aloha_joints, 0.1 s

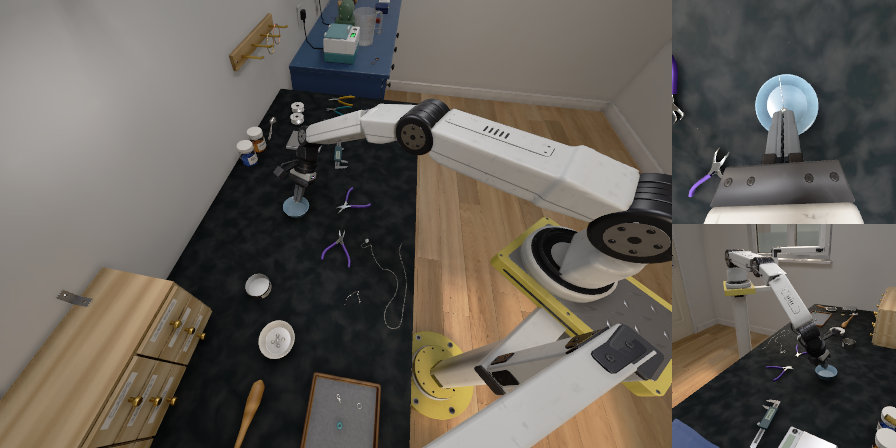R joints -15 87 37 32 64 65, 669 248 815, -19 44 -88, 91 40 0, 1. Camera 169 440 1435, 47 -31 -83, -56 -83 0
[-0.270, 1.513, 0.653, 0.557, 1.122, 1.140, 0.02]

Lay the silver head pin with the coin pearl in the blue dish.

[-0.276, 1.542, 0.615, 0.519, 1.116, 1.158, 0.00]
